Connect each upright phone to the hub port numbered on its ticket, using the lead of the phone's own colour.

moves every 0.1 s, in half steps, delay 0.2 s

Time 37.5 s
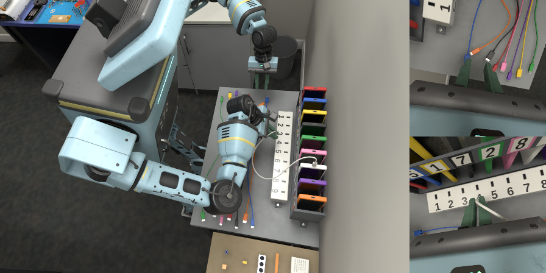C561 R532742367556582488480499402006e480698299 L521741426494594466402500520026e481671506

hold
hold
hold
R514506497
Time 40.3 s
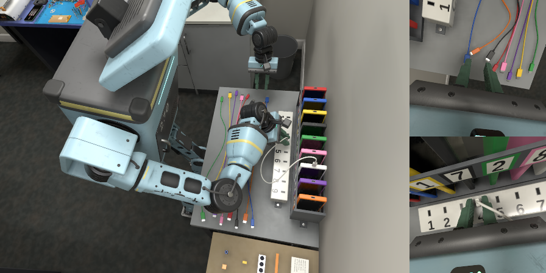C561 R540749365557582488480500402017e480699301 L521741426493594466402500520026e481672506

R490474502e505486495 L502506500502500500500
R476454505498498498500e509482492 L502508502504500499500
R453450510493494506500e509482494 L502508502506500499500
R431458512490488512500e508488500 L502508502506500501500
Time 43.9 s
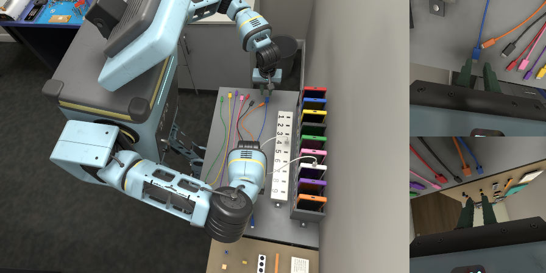C561 R496744295490561421599495484017e487663280 L526754428500600497402500519023e491679495

R521538492498498502500
L500502500
hold
hold
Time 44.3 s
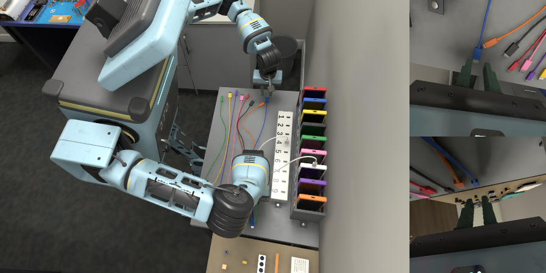C561 R500752291490557418599500488017e487667283 L527755428500600500402500519023e492679494

R504512501500498498500 L504512499
R509522502500496498500 L508524498
R507522503 L506526499
R504516501 L502518500
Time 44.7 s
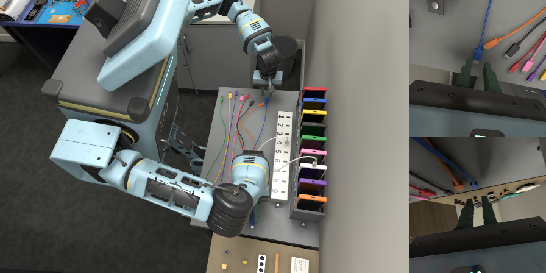C561 R501755291492557418599500490017e487669284 L528758428500600500402500519023e492681493

R500514500 L500514498
R500514500 L500514498
R504508499 L500510500
R506504499
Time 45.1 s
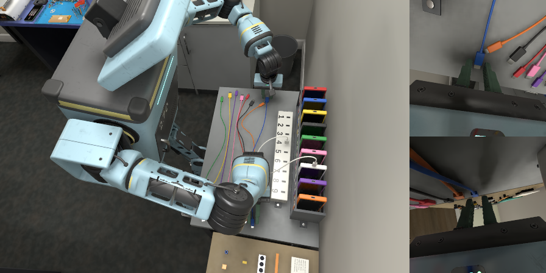C561 R501757291492557418600499490017e487671285 L528761428500600500402500519023e492682492

R504504501
R502508502
hold
hold
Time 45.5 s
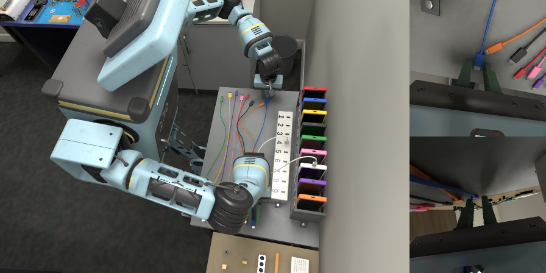C561 R502759291492557418600499490017e487672286 L528761428500600500402500519023e492682492

hold
R500502500
R500504498
hold
R500502498500500500483 L500502502500500500477
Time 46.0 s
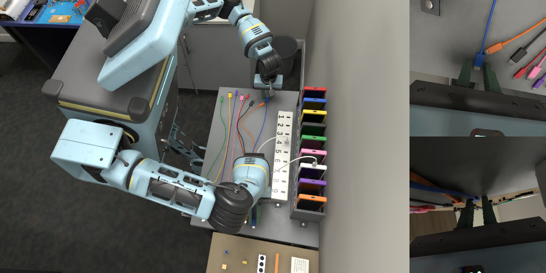C561 R502759291492557418600499490017e487673286 L528761428500600500402500519023e492682492

hold
hold
hold
hold
hold
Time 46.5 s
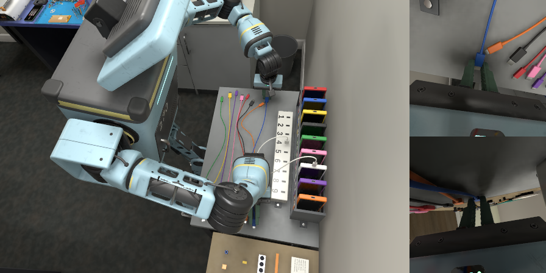C561 R502759291492557418600499490011e487673286 L528761428500600500402500519014e492682492

R494460509510500498500 L495476497496500501500e500484510
R486418519520500498500 L488450492492500502500e496472519
R488400529524502497500 L486434491492500500500
R489406539524504497500e491426463 L484436491492500502500
R504418558528502496500 L483438487489500504500
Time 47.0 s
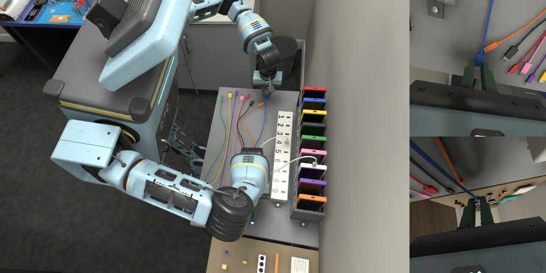C561 R500748294493565424600499490011e487665281 L526754427500600496402500519014e492679494

R520432578530502496500 L484442483485500505500
R530450590532502496500 L485452476482500504500
R536462597532502496500 L487464468480502504500
R538466598532502496500e512486528 L489480464478502504500
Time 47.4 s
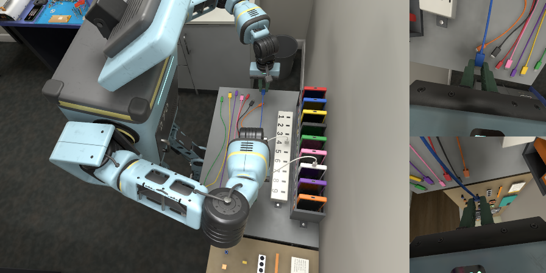C561 R503731311494581442599498488011e486652277 L522740423497599485402500519014e489674499

R539466600534502495500e512486530 L492492461478500504500
R539464600533500493500 L494500460478500504500
R539466600531500494500 L494504460476500505500
R538464598532502496500 L494504460476500505500
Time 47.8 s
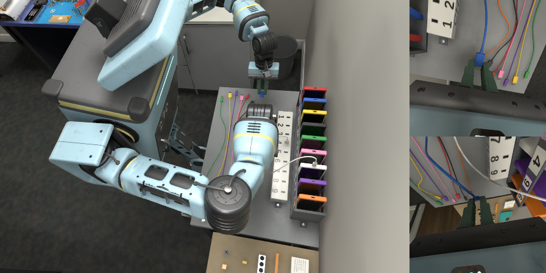C561 R511724330496592461599498486011e488649282 L521737416494596472402500519014e489674499

R539464600534502495500 L494504462478500504500
R539464600534502495500e511498536 L494506462478500504500
R539462600534502495500e512496538 L496504460478500502500
R539460600531502494500e510500541 L494504460478500502500
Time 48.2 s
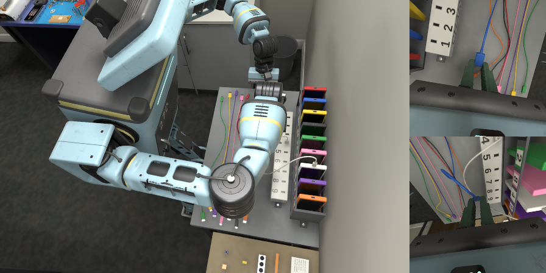C561 R520715355500599487599498484011e492649291 L519738406491588454402500520014e488677498

R541462600531500494500e509506543 L494502460478500504500
R544462597534500495500e508508541 L494502462476500505500
R551464590536502495500e506512538 L494504462476500505500
R560466576538502494500e504516528 L492504461478500504500
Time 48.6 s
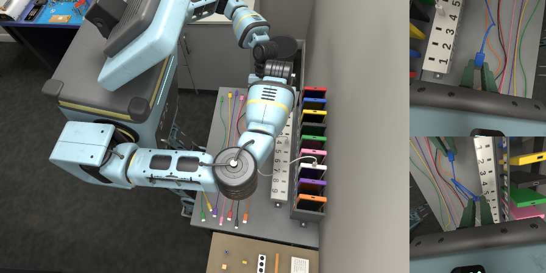C561 R530707376504599511598498483011e494650301 L518739398488579440402500520014e488681497

R572466555537502492500 L496500460478500504500
R587478525538502494500 L494504462478500504500
R596482503537502492500 L494502462478500504500
R598500488533502493500 L494502462478500504500e500522488
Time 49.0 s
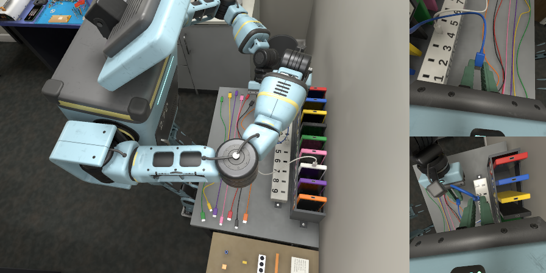C561 R542700388508594534598499481011e494653306 L517740390486570430402500520014e488685495

R589518486527502494500 L494500462476500505500e499524486
R562542494516502497500 L495502464478500504500
R533558503505502497500 L495502466480500502500
R516558507 L496500478486500501500
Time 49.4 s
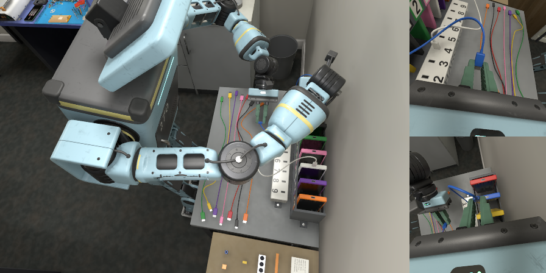C561 R562702387511583554598500479011e495660309 L516740382484557419402500520014e488690492

R509546504500500500500
R504532501
R500522500
R500516498
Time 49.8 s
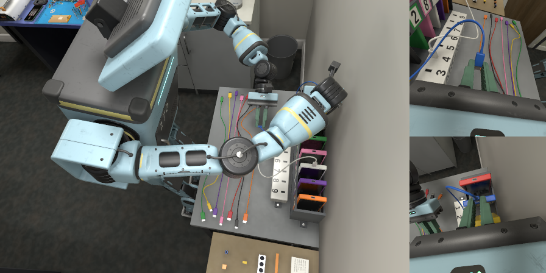C561 R565713388512583555598500479011e494667316 L515740378484550415402501520014e486695490

R500514498
R500510500
hold
R500506500
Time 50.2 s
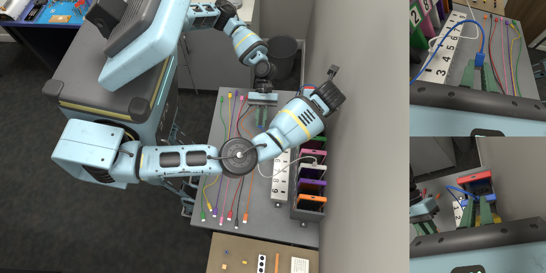C561 R565715388512582555598499479011e494668316 L515740378484550415402501520014e486695490

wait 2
R500512498
R500518498
R500520498
R500520498
